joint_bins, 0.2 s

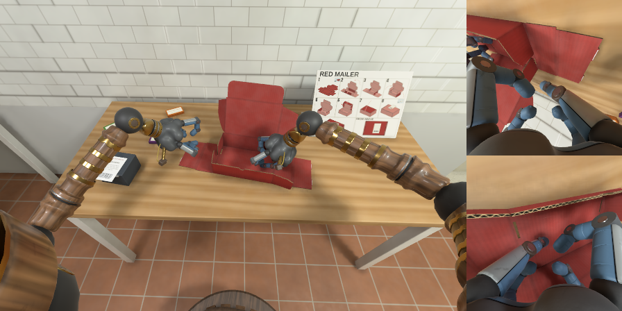R joints 39 67 -93 97 80 -67 19, 687 -15 21, 3 44 -90, 80 52 29, 14, tips 0 1 178, 34 0 132, 0 34 132, -34 0 132. L joints 77 48 -81 114 68 -71 -22, 696 278 94, 47 -51 -72, -49 53 -69, 15, tips 0 0 179, 34 0 132, 0 -34 132, -35 0 132. Torso joints 266. Base. Camera 111 14 728, 65 11 -76, 17 -99 0

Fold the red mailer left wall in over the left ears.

128 128 128 128 128 128 128 42 128 128 128 128 128 128 128 128 128 128 128 128 139 126 127 118 136 130 107 20 128 128 128 128 128 128 128 128 128 128 128 128 128 128 128 128
